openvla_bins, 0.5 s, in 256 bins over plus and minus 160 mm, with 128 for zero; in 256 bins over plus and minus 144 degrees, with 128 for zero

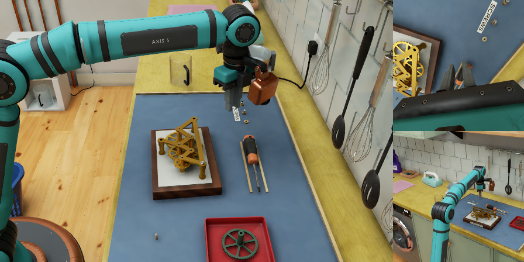R 99 -73 1031, -1 80 60, 79 -36 50, 18. Camera 694, 1 -80 -61

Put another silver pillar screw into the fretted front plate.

156 90 183 129 94 102 41
